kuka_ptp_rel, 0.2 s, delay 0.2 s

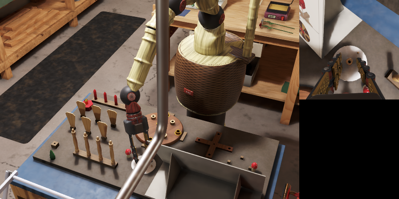R joints -3 31 47 62 45 33 -96, 736 148 60, 22 40 -89, 88 -47 0, 40. Torso joints 291. Base. Camera 1538 907 1245, -59 -52 -62, -65 76 -3

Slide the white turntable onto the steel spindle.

GRIP(0.0)
